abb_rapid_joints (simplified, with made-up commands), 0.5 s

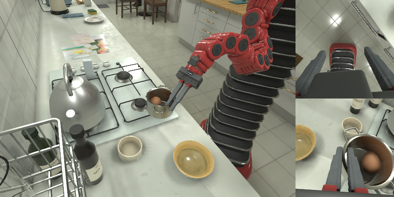R joints 32 5 -22 33 -30 -30 143, 605 -424 131, 68 -32 -66, -36 -93 8, 9. L joints 33 37 -32 5 22 -40 48, 617 -1 299, 0 -1 -100, 14 -99 1, 80. Torso joints 802. Camera 1034 -361 539, -71 -24 -66, -35 94 4
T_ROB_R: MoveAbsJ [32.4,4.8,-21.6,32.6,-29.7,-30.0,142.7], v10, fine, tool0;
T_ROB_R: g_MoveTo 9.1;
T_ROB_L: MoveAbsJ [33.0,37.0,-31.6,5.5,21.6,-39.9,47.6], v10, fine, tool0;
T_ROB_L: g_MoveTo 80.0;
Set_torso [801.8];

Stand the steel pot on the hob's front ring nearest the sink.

T_ROB_R: MoveAbsJ [47.7,4.5,-20.9,32.0,-23.3,-30.3,137.0], v300, fine, tool0;
T_ROB_R: g_MoveTo 0.0;
